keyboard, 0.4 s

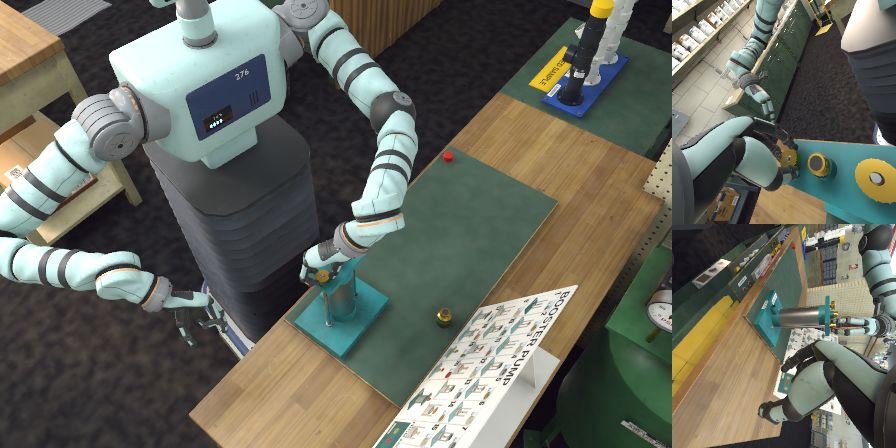R -295 980 473, 24 82 -52, 91 0 42, 32, tips 13 8 105, 13 70 106, 5 37 62. L -73 909 552, -1 100 0, 98 1 18, 14, tips 11 -26 103, 26 -51 104, 2 -53 104. Base. Camera 1144, -4 80 59, 100 5 0

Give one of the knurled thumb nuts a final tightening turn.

R> s1 x1 L> f1 s1 z6 thumb 6 27 11 index 2 -23 8 middle -2 -7 2
